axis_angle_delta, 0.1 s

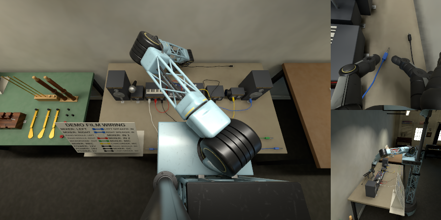R 722 247 87, 4 70 -71, 100 -2 4, 27, tips 0 -26 176, 30 125 157, 0 24 178, -30 121 160. Base. Head 0 69. Camera -3 204 1112, 36 0 -93, 0 -100 0

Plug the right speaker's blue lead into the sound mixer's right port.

position: 0.0 0.3 -0.9; rotation: 0.12 -0.67 -0.73 0.6; gripper: 2.7; thumb: 0.0 0.0 0.0; index: 0.0 0.0 0.1; middle: 0.0 0.0 0.0; ring: 0.0 0.4 -0.4
base: 0.0 0.0 0.0
head: 0.0 -0.1
